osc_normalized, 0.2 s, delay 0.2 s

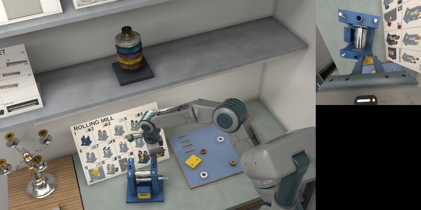R 529 320 182, 0 0 -100, 100 -9 0, 31. Base. Camera -442 553 1417, 71 -20 -68, -33 -94 -6

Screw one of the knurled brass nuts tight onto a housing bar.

[-0.002, 0.003, -0.001, -0.001, 0.004, 0.656, 0.44, 0.000, 0.000, 0.000]
